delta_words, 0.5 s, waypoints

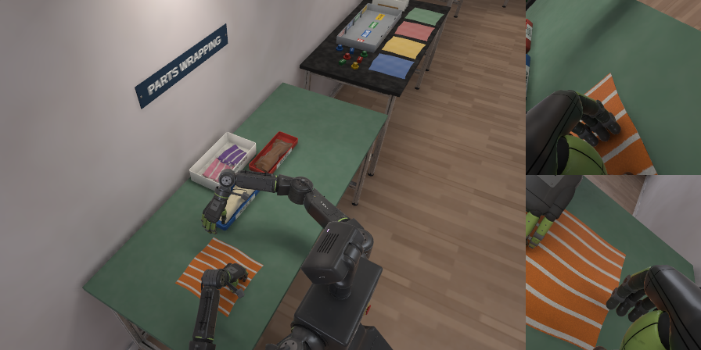R -201 1289 919, 0 100 1, -56 1 -83, 43, tips 15 18 124, 21 76 125, 4 76 125, -13 76 122, -28 78 109. L -115 1392 711, 0 100 0, -56 0 -83, 44, tips 15 -17 125, 21 -76 126, 4 -76 125, -13 -77 122, -28 -78 110. Base. Camera 1407, -1 73 69, 100 1 0

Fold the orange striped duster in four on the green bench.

R left 31 down 20 near 42 tipaway 0 open 1t500500500i500500500m500500500r500500500l500500500 L down 2 near 1 tipaway 0 close 1t500499500i500500500m500500500r500500500l500500500 B500500500
